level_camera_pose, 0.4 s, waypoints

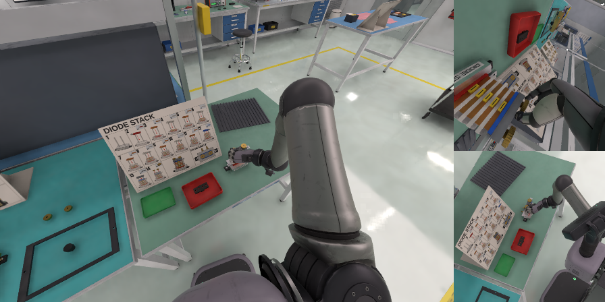R 32 551 428, -32 43 85, -94 -2 -34, 15, tips 12 20 105, 13 58 105, 5 37 62, -9 34 55. Base. Head -18 52. Camera 674, 0 79 61, 100 0 0
R508638357468543585406498466015t500500500i500500500m500500500r500500500 B500500500 E500500

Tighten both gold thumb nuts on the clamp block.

R508638357468543585406498466000t505540481i507462480m500500497r500500498 E500499
